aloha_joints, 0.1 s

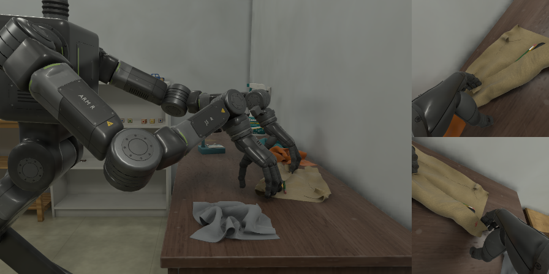R joints 49 21 -48 92 20 -98 68, 542 -129 824, -11 9 -99, 90 -42 -14, 56, tips 15 11 124, 21 82 126, 4 82 125, -13 83 122, -28 85 109. L joints 66 12 -54 53 48 -66 9, 651 81 823, -14 2 -99, -91 38 14, 80, tips 15 1 124, 21 -94 126, 4 -94 125, -13 -94 122, -27 -96 107. Torso joints 276. Base. Camera 371 -942 1108, 5 98 -18, 100 -4 1
[1.146, 0.203, -0.936, 0.929, 0.838, -1.154, 0.165, 0.83, 0.015, 0.001, 0.124, 0.021, -0.094, 0.126, 0.004, -0.094, 0.125, -0.013, -0.094, 0.122, -0.027, -0.096, 0.107, 0.857, 0.358, -0.843, 1.609, 0.350, -1.704, 1.192, 0.58, 0.015, 0.011, 0.124, 0.021, 0.082, 0.126, 0.004, 0.082, 0.125, -0.013, 0.083, 0.122, -0.028, 0.085, 0.109, 0.276, 0.000, 0.000, 0.000]

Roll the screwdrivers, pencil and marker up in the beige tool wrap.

[1.148, 0.202, -0.935, 0.926, 0.839, -1.156, 0.164, 0.82, 0.015, -0.001, 0.124, 0.021, -0.094, 0.126, 0.004, -0.093, 0.125, -0.013, -0.093, 0.122, -0.027, -0.095, 0.107, 0.858, 0.358, -0.842, 1.610, 0.350, -1.705, 1.192, 0.57, 0.015, 0.013, 0.124, 0.021, 0.080, 0.126, 0.004, 0.081, 0.125, -0.013, 0.081, 0.122, -0.028, 0.083, 0.109, 0.276, 0.000, 0.000, 0.000]
